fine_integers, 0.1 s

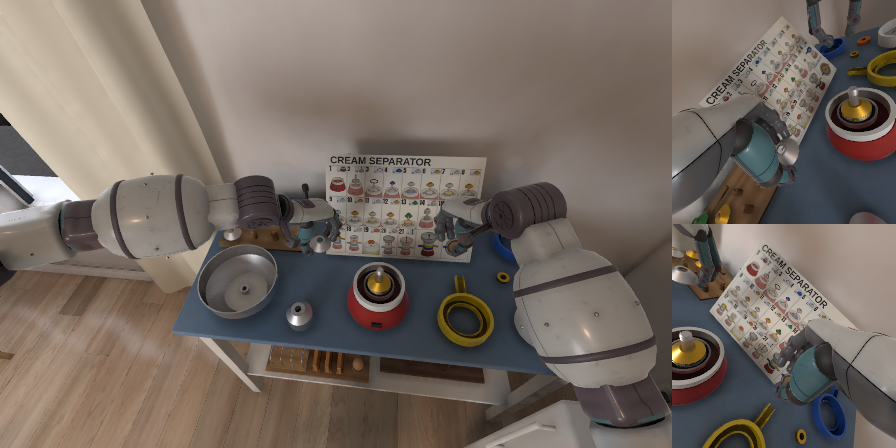R 586 -497 187, -1 0 -100, 99 16 -1, 26, tips 21 35 153, 34 82 154, 9 81 154. L 649 -186 159, 2 -1 -100, -65 76 -2, 50, tips 21 -22 153, 34 -92 155, 9 -93 155. Base. Camera 147 -222 810, 65 -1 -76, -8 -99 -6
58589,-49685,18691,-20366,-23882,75,2646,2102,3459,15328,3359,8154,15430,852,8137,15447,64865,-18592,15913,-10794,29392,-244,4970,2126,-2215,15308,3373,-9173,15483,877,-9278,15471,0,0,0

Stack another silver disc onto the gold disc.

58562,-49709,18631,-20365,-23881,63,2656,2118,3430,15256,3338,8223,15432,853,8202,15467,61714,-22705,16838,-11552,29097,-252,3509,2135,-2604,15290,3353,-9052,15427,874,-9137,15427,-1,-4,2
